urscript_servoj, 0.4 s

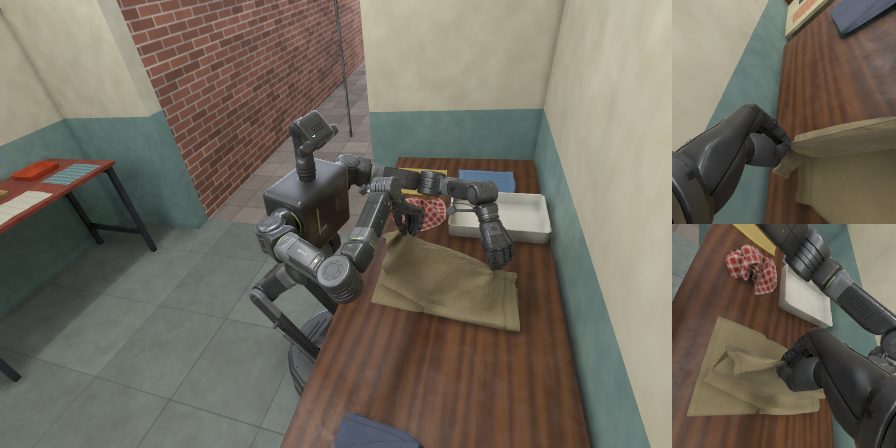R joints 98 20 -71 114 89 -80 13, 354 46 240, 8 -14 -99, 17 98 -13, 0, tips 16 47 121, 16 59 125, 3 54 124, -12 52 122, -28 53 109. L joints 78 25 -55 76 74 -68 -15, 627 69 180, 14 -6 -99, -56 82 -13, 0, tips 15 -47 122, 17 -57 126, 3 -53 124, -12 -49 121, -28 -51 109. Torso joints 251. Base. Camera 761 -824 986, -50 64 -58, 83 54 -13
servoj([1.7091, 0.3559, -1.2305, 1.9979, 1.5528, -1.3948, 0.2248]) # right
rq_move(255) # right
set_thumb([0.016, 0.047, 0.121]) # right
set_index([0.016, 0.059, 0.125]) # right
set_middle([0.003, 0.054, 0.124]) # right
set_ring([-0.012, 0.052, 0.122]) # right
set_little([-0.028, 0.053, 0.109]) # right
servoj([1.3692, 0.4430, -0.9685, 1.3252, 1.2903, -1.1790, -0.2637]) # left
rq_move(255) # left
set_thumb([0.015, -0.047, 0.122]) # left
set_index([0.017, -0.057, 0.126]) # left
set_middle([0.003, -0.053, 0.124]) # left
set_ring([-0.012, -0.049, 0.121]) # left
set_little([-0.028, -0.051, 0.109]) # left
set_torso([0.251])
set_base([0.000, 0.000, 0.0000])

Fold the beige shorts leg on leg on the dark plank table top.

servoj([1.7223, 0.4723, -1.1898, 2.0077, 1.6334, -1.4132, 0.1338]) # right
set_thumb([0.019, 0.072, 0.107]) # right
set_index([0.020, 0.039, 0.117]) # right
set_middle([0.004, 0.047, 0.121]) # right
set_ring([-0.012, 0.051, 0.121]) # right
servoj([1.4125, 0.3636, -0.9854, 1.2599, 1.2647, -1.1882, -0.2413]) # left
set_thumb([0.019, -0.073, 0.107]) # left
set_index([0.019, -0.037, 0.117]) # left
set_middle([0.004, -0.046, 0.121]) # left
set_little([-0.027, -0.051, 0.109]) # left
set_base([0.000, 0.000, 0.0002])
